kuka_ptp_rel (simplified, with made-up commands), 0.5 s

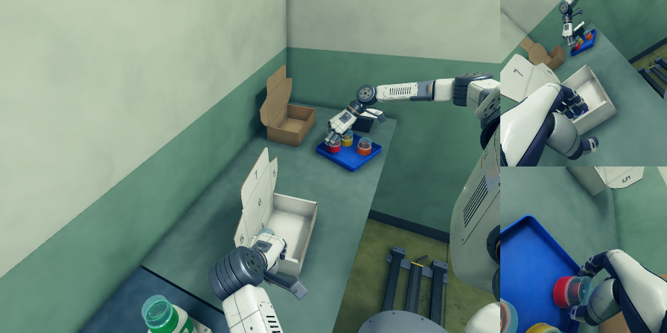R joints 18 75 -31 81 114 -50 -93, 513 -502 841, 31 -13 -94, 39 92 0, 46, tips 16 14 125, 24 74 125, 7 75 125, -10 41 58, -22 41 53. L joints 46 62 -48 111 105 -66 -48, 455 194 947, 0 -14 -99, -11 98 -14, 48, tips 15 -15 124, 21 -78 125, 4 -78 125, -13 -78 121, -28 -81 109. Torso joints 702. Base. Camera 283 508 1564, 43 -64 -64, -87 -49 -9

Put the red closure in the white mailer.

R: PTP_REL {A1 5.02, A2 5.17, A3 2.87, A4 9.10, A5 -2.03, A6 -5.78, A7 10.05}
R: GRIP(30.7)
R: SET_thumb({thumb_x -0.9, thumb_y 1.1, thumb_z -0.7})
R: SET_ring({ring_x 0.1, ring_y 0.8, ring_z -1.5})
R: SET_little({little_x -0.3, little_y 0.9, little_z -1.5})
L: PTP_REL {A1 0.08, A2 -0.13, A3 -0.04, A4 -0.13, A5 -0.04, A6 -0.08, A7 0.02}
L: GRIP(47.7)
